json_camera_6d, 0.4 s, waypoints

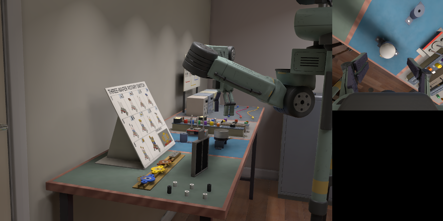R 243 5 1517, -3 99 16, -35 -16 93, 97. Base. Camera 1141, 2 -99 -16
{"arm": {"position": [0.243, 0.005, 1.517], "rotation": [-0.938, 0.031, -0.345, -0.346, -0.158, 0.925], "gripper": 0.097}, "base": [0.000, 0.000, 0.000]}

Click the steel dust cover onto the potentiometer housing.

{"arm": {"position": [0.243, -0.015, 1.514], "rotation": [-0.938, 0.031, -0.346, -0.346, -0.154, 0.925], "gripper": 0.097}, "base": [0.000, 0.000, 0.000]}
